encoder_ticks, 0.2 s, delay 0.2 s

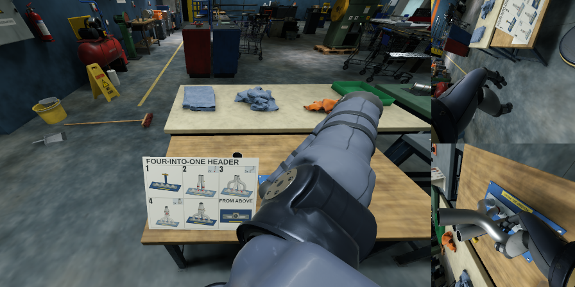R joints 24 96 -95 133 21 -96 -58, 116 -580 900, 25 -96 -15, -66 -5 -75, 25, tips 17 27 124, 25 67 126, 7 67 125, -10 43 56, -22 41 51. L joints 71 50 -35 84 92 -102 -56, 560 321 1152, 18 13 -97, -13 99 11, 44, tips 15 -17 124, 24 -76 126, 6 -76 125, -10 -40 66, -22 -39 60. Torso joints 731. Base. Head -50 42. Camera 104 -64 1449, 48 -57 -67, -77 -64 0
2321,3138,964,3561,2291,957,1390,25,17,27,124,25,67,126,7,67,125,-10,43,56,-22,41,51,2855,2620,1650,3001,3098,891,1406,44,15,-17,124,24,-76,126,6,-76,125,-10,-40,66,-22,-39,60,731,0,0,2048,1479,2526

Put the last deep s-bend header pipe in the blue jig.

2317,3119,963,3544,2295,954,1390,10,20,64,107,21,45,118,5,47,116,-10,43,56,-21,40,52,2854,2620,1650,3001,3098,891,1405,44,15,-17,124,24,-76,126,6,-77,125,-10,-40,65,-21,-39,60,731,0,0,2048,1480,2526
